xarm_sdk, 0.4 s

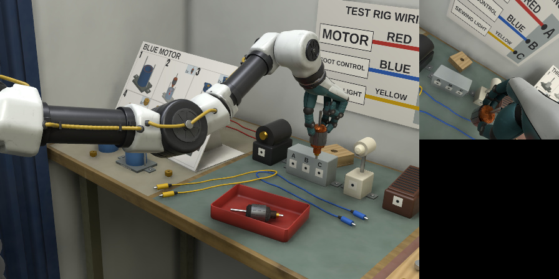R 465 -747 1052, 0 0 -100, 65 -76 0, 29, tips 15 23 124, 24 67 126, 6 68 125, -10 42 56, -22 42 51. Base. Camera -681 -568 1477, 93 6 -38, 7 -100 2
arm.set_servo_cartesian([464.9, -747.2, 1051.9, 179.8, 0.0, 40.7])
arm.set_gripper_position(261)
arm.move_thumb(15.2, 23.3, 124.0)
arm.move_index(24.0, 67.1, 125.6)
arm.move_middle(6.5, 68.4, 125.0)
arm.move_ring(-10.0, 42.4, 55.9)
arm.move_little(-21.8, 41.7, 50.9)
base.move(0.0, 0.0, 0.0)

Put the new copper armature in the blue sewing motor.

arm.set_servo_cartesian([466.6, -751.1, 1049.1, 180.0, 0.0, 40.7])
arm.set_gripper_position(131)
arm.move_thumb(18.9, 51.3, 115.0)
arm.move_index(21.7, 51.3, 120.6)
arm.move_middle(5.6, 55.8, 120.2)
arm.move_ring(-10.1, 42.7, 55.8)
arm.move_little(-21.4, 41.7, 50.9)
base.move(-9.8, 14.5, -0.7)
